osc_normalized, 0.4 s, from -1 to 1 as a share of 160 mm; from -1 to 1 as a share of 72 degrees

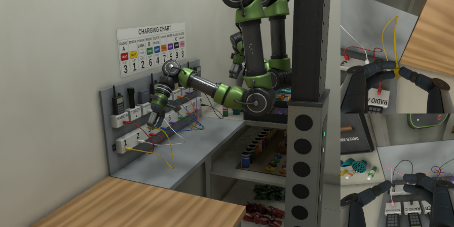R 334 -435 281, 23 0 -97, 1 100 0, 21, tips 0 -19 130, 12 19 130, -12 18 130. L 410 316 217, 33 3 -94, -18 98 -4, 5, tips 0 11 128, 12 -11 130, -12 -11 131. Base. Camera -310 1416 646, 48 -83 -27, -87 -49 -6

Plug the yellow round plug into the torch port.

[0.000, 0.000, 0.000, 0.000, 0.000, 0.000, 0.67, 0.000, 0.000, 0.000, 0.000, 0.000, 0.000, 0.000, 0.000, 0.000, 0.224, -0.535, 0.111, -0.071, 0.014, -0.233, 1.00, 0.000, 0.000, 0.000, 0.000, 0.000, 0.000, 0.000, 0.000, 0.000, 0.000, 0.000, 0.000]
